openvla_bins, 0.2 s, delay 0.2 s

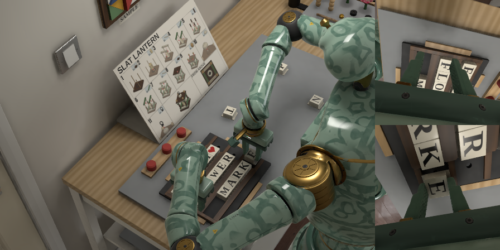R 200 88 1743, 6 64 77, -82 -41 40, 33. L 17 214 1567, 5 64 77, -81 -42 41, 44. Base. Camera 1457, -5 -64 -76

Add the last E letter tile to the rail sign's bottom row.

129 130 131 125 128 128 53 128 128 128 128 128 128 101 128 128 128
